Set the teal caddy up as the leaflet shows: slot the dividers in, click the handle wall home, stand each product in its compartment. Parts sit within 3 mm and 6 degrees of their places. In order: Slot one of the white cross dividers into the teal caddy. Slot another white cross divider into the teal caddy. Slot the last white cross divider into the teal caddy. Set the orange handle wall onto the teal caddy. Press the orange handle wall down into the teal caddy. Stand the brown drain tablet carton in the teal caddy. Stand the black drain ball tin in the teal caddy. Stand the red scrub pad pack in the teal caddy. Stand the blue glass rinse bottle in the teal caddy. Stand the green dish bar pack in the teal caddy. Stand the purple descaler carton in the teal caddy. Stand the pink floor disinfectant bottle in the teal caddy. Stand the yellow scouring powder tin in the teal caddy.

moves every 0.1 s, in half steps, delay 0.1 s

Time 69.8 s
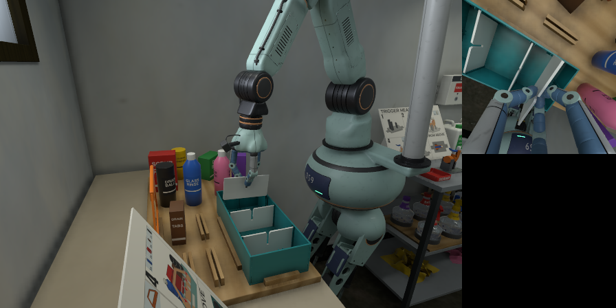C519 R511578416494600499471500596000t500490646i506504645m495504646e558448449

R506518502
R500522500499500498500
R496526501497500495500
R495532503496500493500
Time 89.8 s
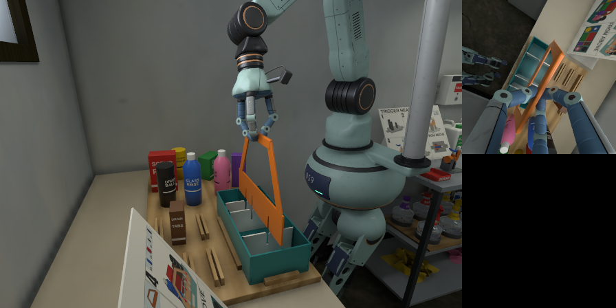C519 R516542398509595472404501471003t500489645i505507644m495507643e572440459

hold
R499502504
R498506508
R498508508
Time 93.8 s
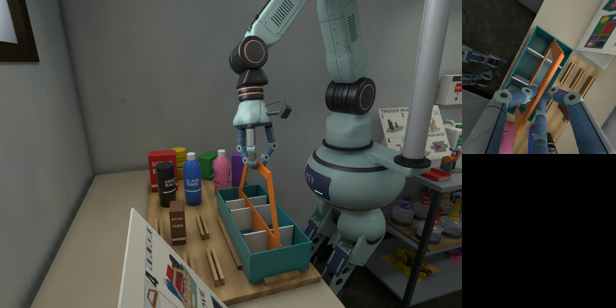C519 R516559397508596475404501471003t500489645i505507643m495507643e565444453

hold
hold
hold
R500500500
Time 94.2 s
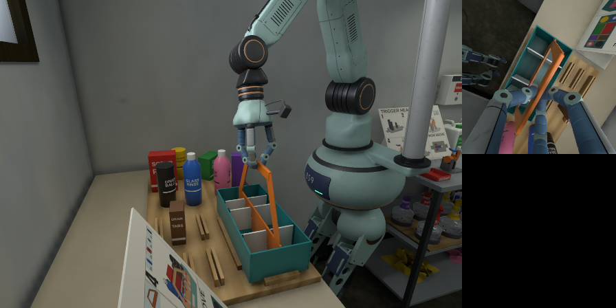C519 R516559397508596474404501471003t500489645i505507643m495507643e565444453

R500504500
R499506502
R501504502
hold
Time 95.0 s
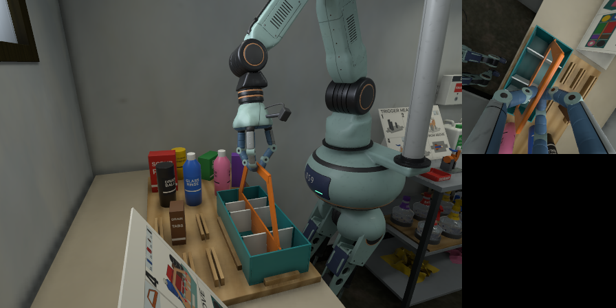C519 R516560397508596474404501471003t500489645i505507643m495507643e564444452

Rt500508496i492494495m508494495
Rt500499500i501500500m499500500
Rt500497500i503501500m498501500
Rt500495500i504502500m496502500
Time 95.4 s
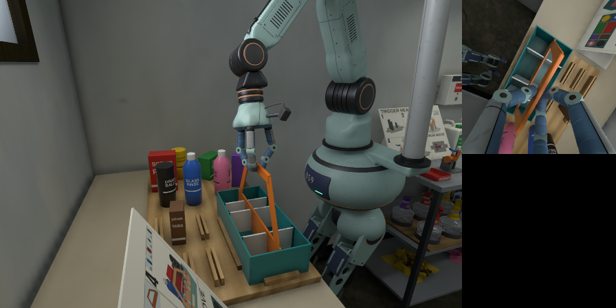C519 R516560397508596474404501471007t500487646i506508644m493508644e564444452

Rt500482500i517507501m484507501
Rt500480501i524510502m476510502
Rt500486501i519507502m481507502
Ri509503501m491503501
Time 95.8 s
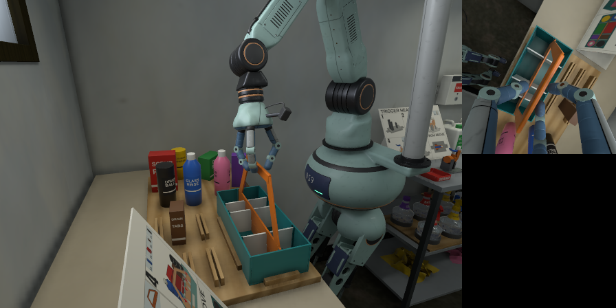C519 R516560397508596474404501471042t500469646i524515646m476515645e564444453

hold
Rm500500501
hold
hold
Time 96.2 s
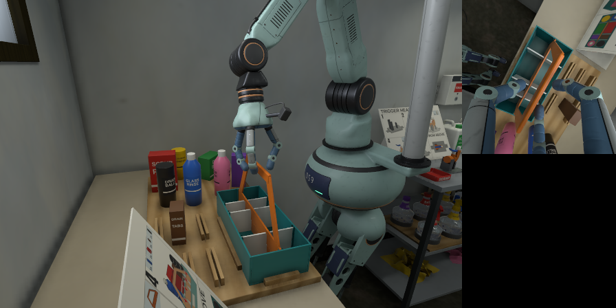C519 R516560397508596474404501471051t500467647i529517646m471517646e564444453

hold
R500496500
R500476500
R496458499502498501500
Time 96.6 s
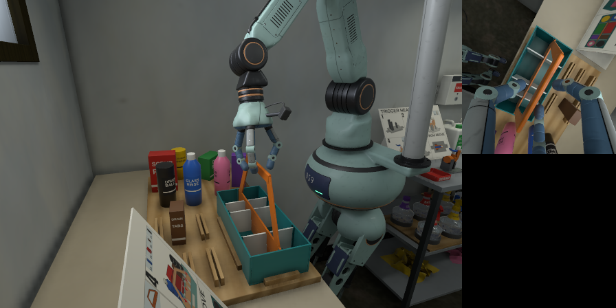C519 R516559397508596474404501471051t500467647i529517646m471517647e564444453

R482460499503490503500
R460476495505482506500
R430492490510480507500
R406504487516478509500
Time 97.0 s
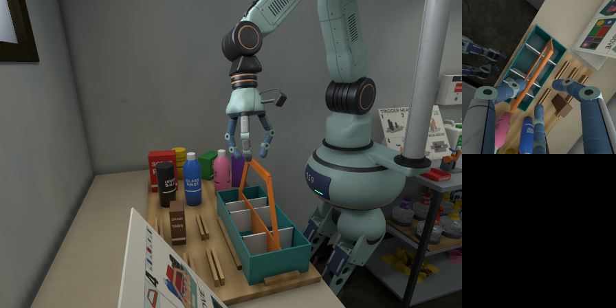C519 R510552397508597478407499463051t500467647i529517646m471517647e565443453

R397520489520476510500
R399534490522478510500
R405548491523480509500
R409558490524480509500
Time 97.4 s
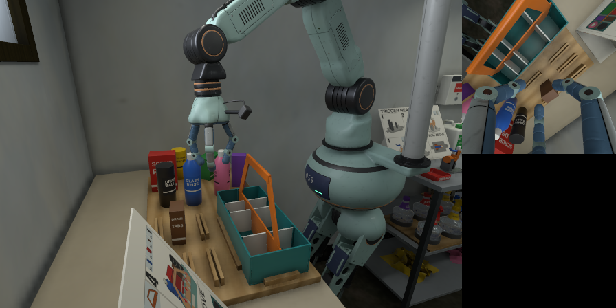C519 R487557395504600495415500447051t500467647i529517646m471517647e551454444

R417566493524484509500
R427568494523486507500
R445560495519488506500
R468546497513494506500
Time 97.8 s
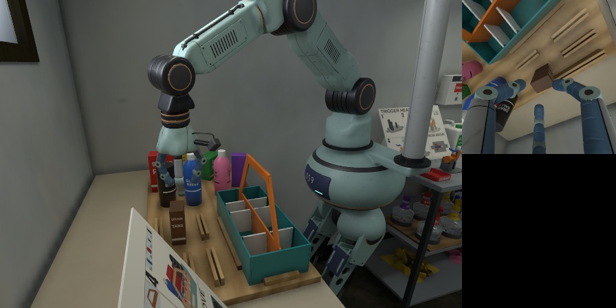C519 R470571394499599513422507438051t500467647i529517646m471517647e536473433

R486524498505498504500
R496508499
hold
hold
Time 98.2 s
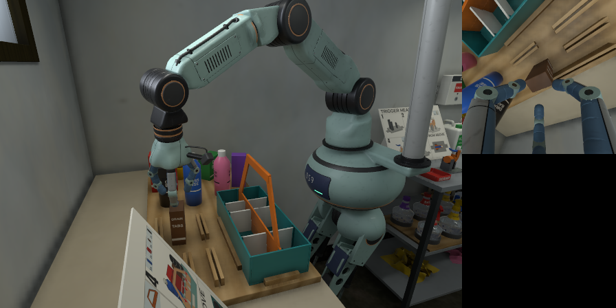C519 R466575393497599517423508437051t500467647i529517646m471517647e533480429

hold
R502518501
R500536500
R501544498
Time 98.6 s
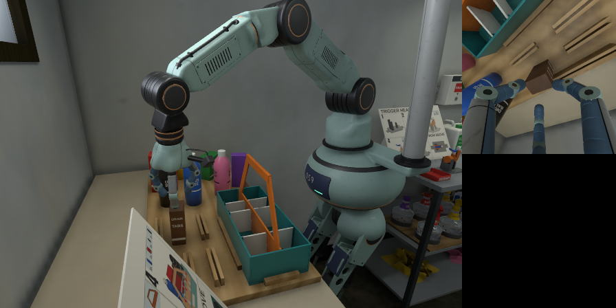C519 R467578394497599517423508437051t500467647i529517646m471517647e533480429

R501542498501498502500
R500536500
R500528500500500500500
R500514500
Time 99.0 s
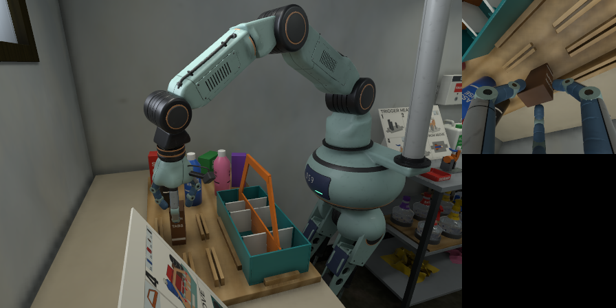C519 R467587393496598517424508436051t500467647i529517646m471517647e531484428

R500504500
hold
hold
Rt500512500i490494501m510494500
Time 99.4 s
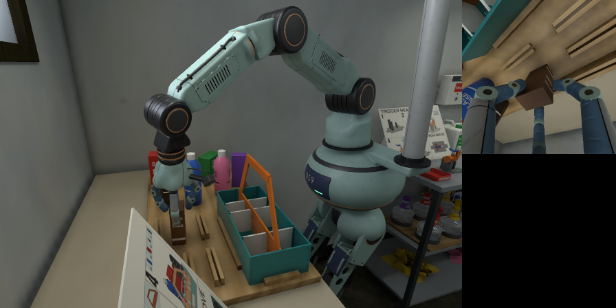C519 R467588393496598517423508436051t500467647i529517646m471517647e531485427

hold
Rt500502499i498499499m503498499
Rt500503497i497498497m505496496
Rt500506496i493496495m509494494
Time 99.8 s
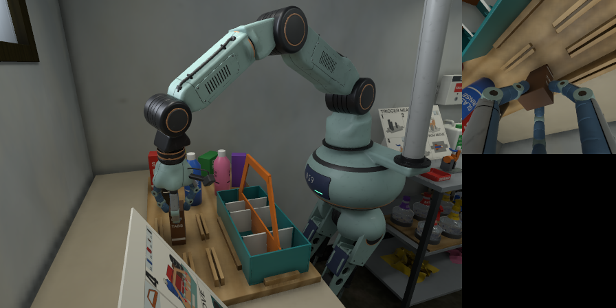C519 R467588393496598517423508436039t500472647i523514647m476515647e531485427

Ri494496497m508494496
Rt500508498i493496498m508494497
R500498500t500509497i492496497m509493496
R500490500500504500500t500510497i491495497m511492496
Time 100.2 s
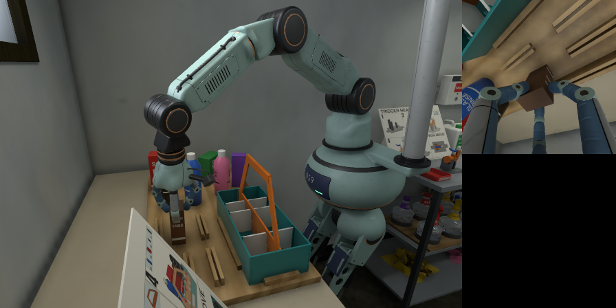C519 R467588393496598517423508436036t500474646i522513645m477514646e531485427

R502476501500510500500i491495496
R507464504500518500500
R512456508500528500500t500506498i496497498m506494497
R519456512500534500500t500507497i494496498m508493496
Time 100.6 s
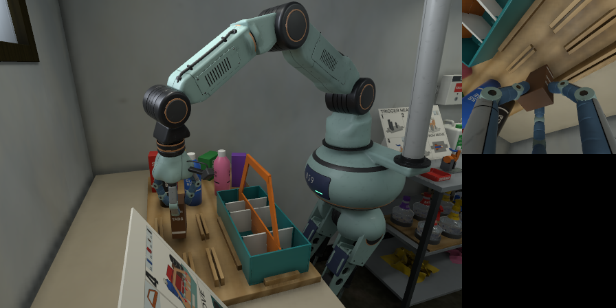C519 R468582394498598517417508444036t500474646i522513645m477514646e532483428

R524454517500536500500t500508497i493496497m509492496
R526456520500536500500t500509496i491495496m511491495
R527458522501536498500
R529462523501536498500
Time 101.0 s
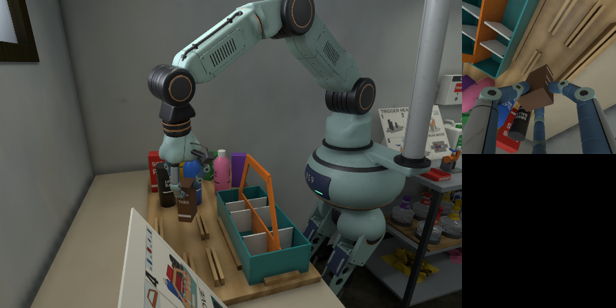C519 R473572398502599517405508469036t500474646i522513645m477514646e535475432

R529466523500536500500i492495497
R529472523500536500500
R531478521501536498500
R534482520501536498500
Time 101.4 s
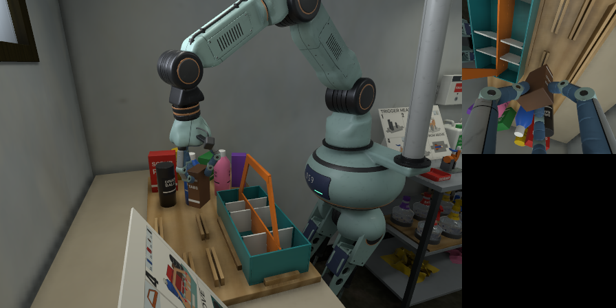C519 R480566403507599515400508496036t500474646i522513645m477514646e539467436

R535486516500536500500m510490495
R536492512500536500500
R537496511500536500500
R538500507501536498500
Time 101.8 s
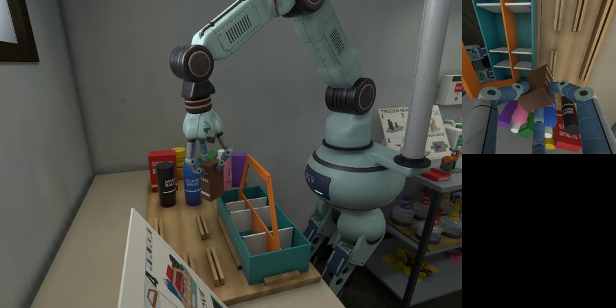C519 R488563406511599513403508524036t500474646i521512645m477513646e544461440

R539504503501536498500
R538508498500536500500
R534508497500534500500
R528508496500534500500
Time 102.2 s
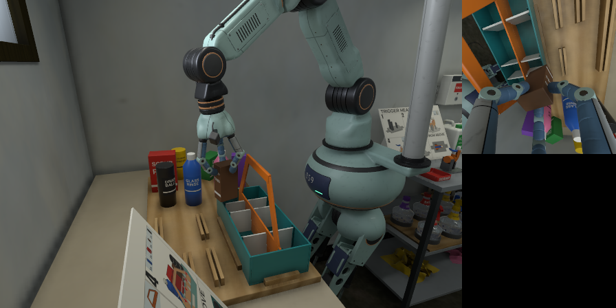C519 R496565407514599509414508550036t500473646i521512645m477513646e547457442

R522506496500532500500
R513504498498526499500
R506502500499516498500
R502500501501508498500i493495498
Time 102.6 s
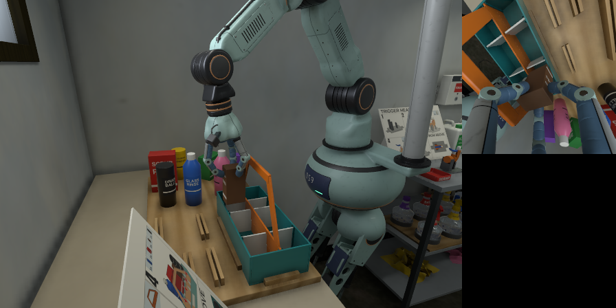C519 R500566406516599505426509567036t500473646i521512645m477513646e549455443

hold
hold
R500500500500500500500
hold
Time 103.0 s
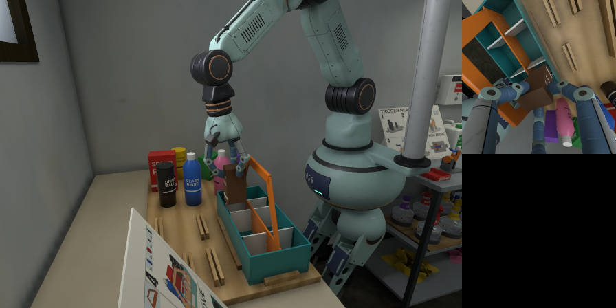C519 R501566406517598505428509569036t500473646i521512646m477513646e549456443

hold
hold
hold
R510508503499502502500
